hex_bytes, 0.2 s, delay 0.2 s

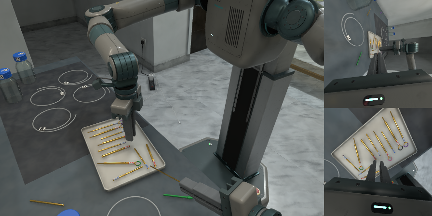R -106 571 601, 0 100 1, 27 -1 96, 14. L 56 482 338, -64 34 69, -23 -94 25, 3. Base. Camera 1425, 0 61 80, 100 0 0

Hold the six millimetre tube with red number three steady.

6897F87FD7FC801BBEE3E800800800800800800F5A800800800
